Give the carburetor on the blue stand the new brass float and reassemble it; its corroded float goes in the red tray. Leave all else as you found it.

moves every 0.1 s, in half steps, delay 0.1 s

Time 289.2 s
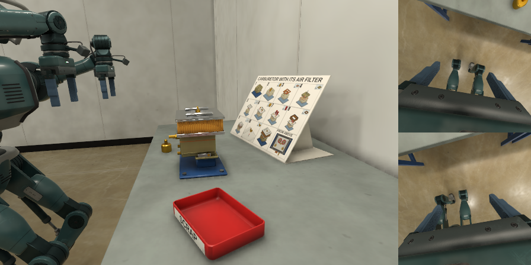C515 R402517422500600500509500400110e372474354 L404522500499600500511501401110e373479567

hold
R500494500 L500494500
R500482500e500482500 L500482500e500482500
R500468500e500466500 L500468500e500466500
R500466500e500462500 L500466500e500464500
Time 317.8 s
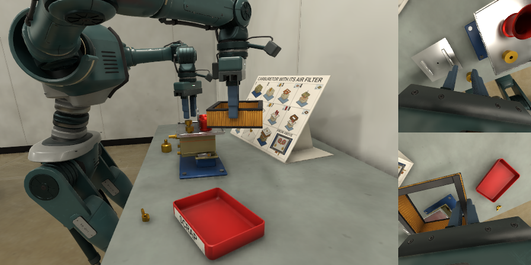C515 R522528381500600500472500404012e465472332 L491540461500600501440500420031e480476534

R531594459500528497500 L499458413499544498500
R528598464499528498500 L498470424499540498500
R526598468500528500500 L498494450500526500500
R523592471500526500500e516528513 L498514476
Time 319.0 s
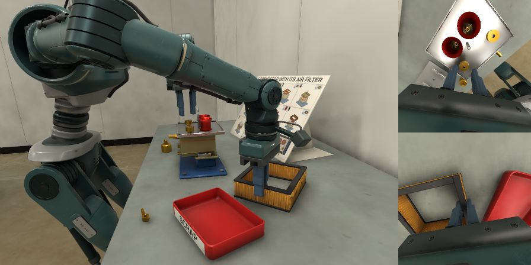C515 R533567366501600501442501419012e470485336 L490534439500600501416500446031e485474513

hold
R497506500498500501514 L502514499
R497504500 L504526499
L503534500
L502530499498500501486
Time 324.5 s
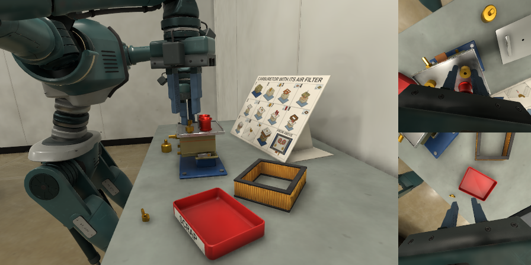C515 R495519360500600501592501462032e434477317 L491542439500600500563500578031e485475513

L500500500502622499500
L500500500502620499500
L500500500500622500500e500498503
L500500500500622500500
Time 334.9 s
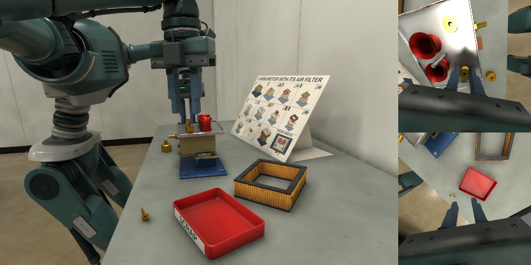C515 R495519360500600501592501462032e434477317 L491541439501600500412500547027e484471512

L500500500500622500500
L500500500500624500500
L500500500502622499500
L500500500500620497500
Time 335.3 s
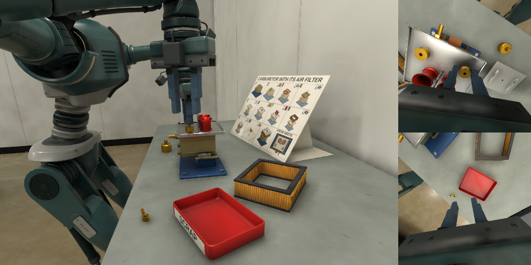C515 R495519360500600501592501462032e434477317 L491541439500600500481500598031e485473513

L500500500499620498500
L500500500500622500500
L500500500500622500500
L500500500502622499500
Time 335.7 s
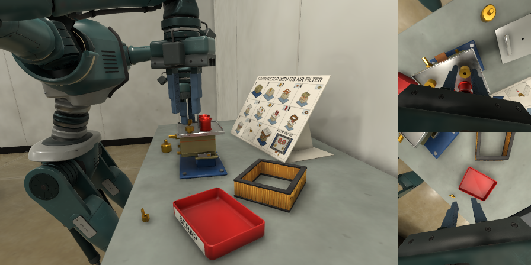C515 R495519360500600501592501462032e434477317 L491541439500600500563500578031e485475514

L500500500502622499500
L500500500500622500500
L502500499500620500500
L500500500499622498500
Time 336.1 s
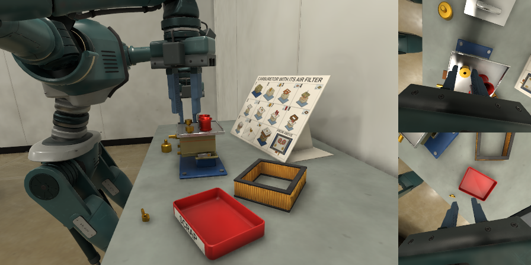C515 R495519360500600501592501462032e434477317 L491541439500600500600500491031e485477514

L500500500499624498500e500500500
L500500500500622500500
L500500500502622499500
L500500500502622499500
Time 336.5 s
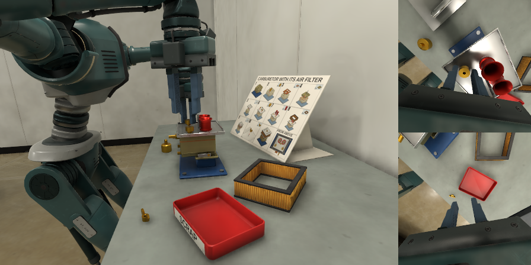C515 R495519360500600501592501462032e434477317 L491541439500600500556500417031e485477514

L500500500500622500500
L500500500500622500500
L500500500500622500500
L500500500502620499500
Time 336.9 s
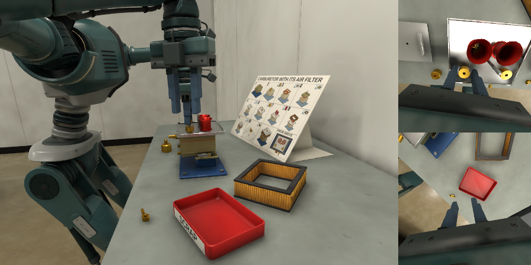C515 R495519360500600501592501462032e434477317 L491541439499600500482500402031e485478514

L500500500502620499500
L500500500500624500500
L500500500500608500486
L500500500500524500500
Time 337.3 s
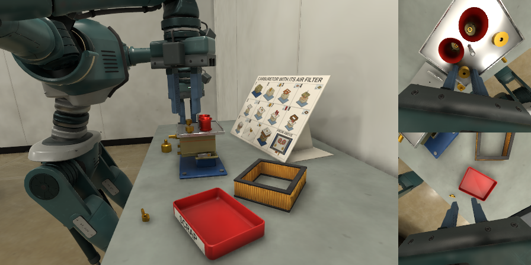C515 R495519360500600501592501462032e434477317 L491541439500600501413500450030e485478513

L500500500500436500500e500494500
L500500500500388500500
L500500500500378500500
L499500498498378501492
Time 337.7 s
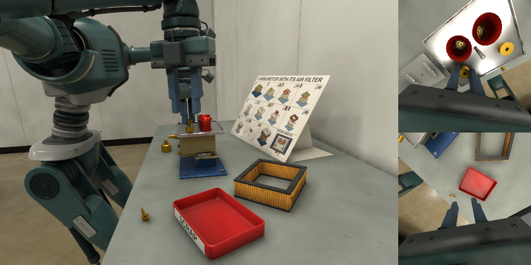C515 R495519360500600501592501462032e434477317 L491541439500600501452501412022e485478513

L499500498498378501500
L499500498498378501500
L499500498498378501500e500494503
L499500498498380501500
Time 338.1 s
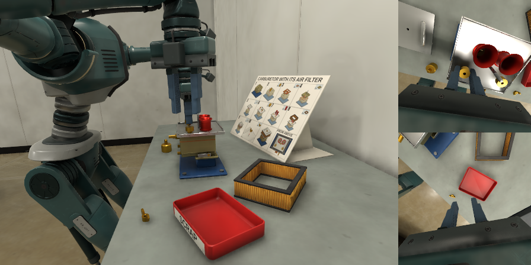C515 R495519360500600501592501462032e434477317 L491541440500600501527501404022e485478514

L499500498498378501500
L497500497498378501500
L499500496498378501500
L499500496497378500500e498490501
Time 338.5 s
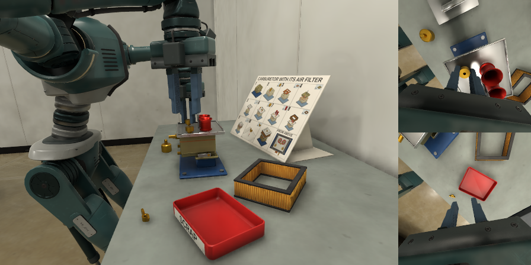C515 R495519360500600501592501462032e434476317 L491541440500600501591501460022e485476514

L500500497497380500500
L500500497497380500500
L500500497497378500500
L502500496497376500500
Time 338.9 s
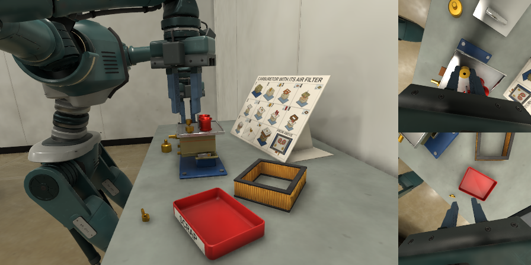C515 R495518360500600501592501462032e435478317 L491541440500600500590500544022e485475514

L502500496498376501500
L502500496498378501500
L503500497497378500500
L502500499497378500500
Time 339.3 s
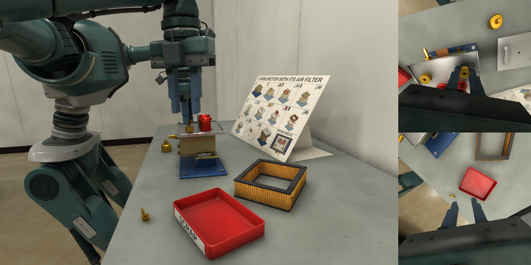C515 R495519360500600501592501462032e435478317 L491541440500600500523500597022e485474513

L502500499498376501500
L502500499500376500500
L502500499500378500500
L502500499498378501500
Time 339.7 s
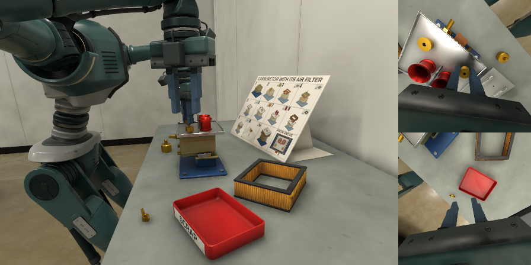C515 R495519360500600501592501462032e435478317 L491541439500600501439500579022e485473513

L502500499500386500500
L500500500500428500500
L500502500500472500500
hold
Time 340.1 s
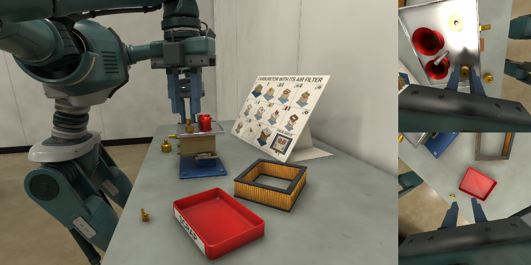C515 R495519360500600501592501462032e435478317 L491541439500600501404500527022e484471512

hold
L500502500500546500510
L500502500500592500509
L501500502499616498500
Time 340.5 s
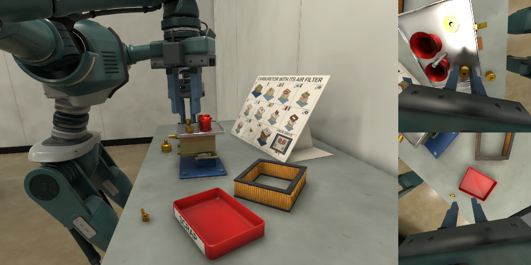C515 R495519360500600501592501462032e435478317 L491541439500600501411500546030e484472512

L500498500499614498500
L500498500500616500500
L500500500502618499500e500498500
L502502499500618500500
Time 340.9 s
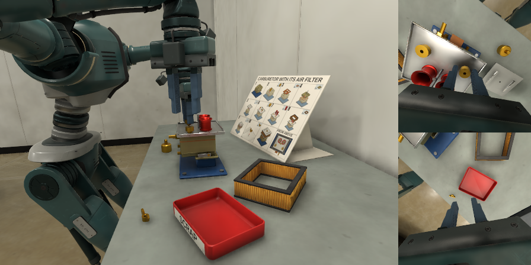C515 R495519360500600501592501462032e435478317 L491541439500600500474500597031e485474513

L500500500500616500500
L500500500500616500500
L500500500499616498500
L500500500499616498500
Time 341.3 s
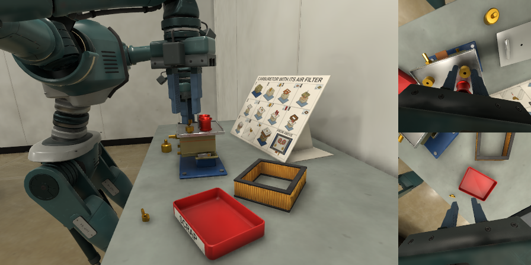C515 R495519360500600501592501462032e435478317 L491541439500600500555500584031e485474513

L500500500502614499500
L500500500502616499500
L499500498500616500500
L500500500500618500500
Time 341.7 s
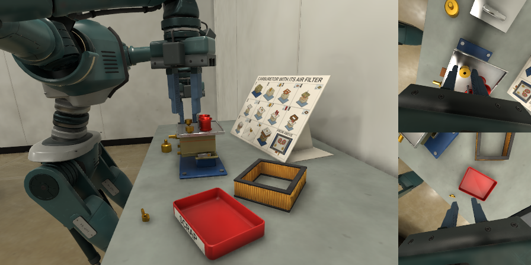C515 R495519360500600501592501462032e435478317 L491541439500600500599500516031e485476513

L500500500500616500500
L500500500500616500500
L500500500499616498500e500498500
L500500500499614498500
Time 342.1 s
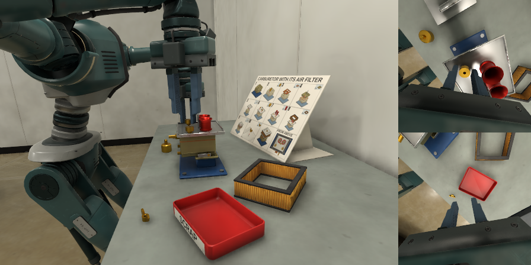C515 R495519360500600501592501462032e435478317 L491541439499600500578500437031e485477514

L501500502502616499500
L500500500502616499500
L500500500500616500500
L500500500500614500500
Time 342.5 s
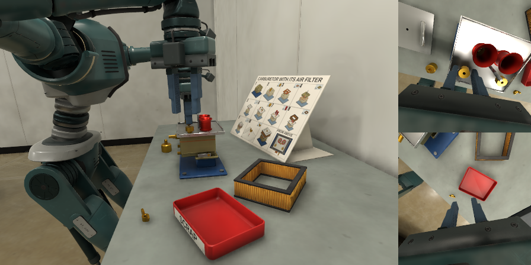C515 R495519360500600501592501462032e434477317 L491541439500600500506500400031e485477513

L500500500500602500486
L500500500500524500500
L500500500500438500500
L499500498500394500500
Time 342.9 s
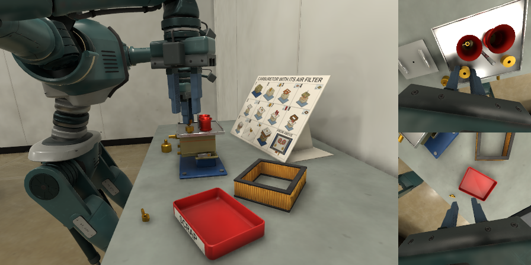C515 R495519360500600501592501462032e434477317 L491541439499600500466500406023e485478514

L499500498500384500500
L499500498498384501500
L499500498498384501490e500494500
L500500497498382501500
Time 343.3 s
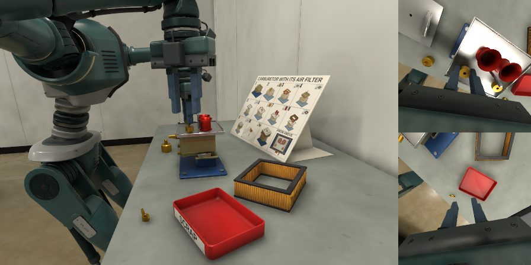C515 R495519360500600501592501462032e434477317 L491541439500600500546500411023e485477514

L502500499498384501500
L502500499498384501500
L502500499498386501500
L502500499498384501500e499488498
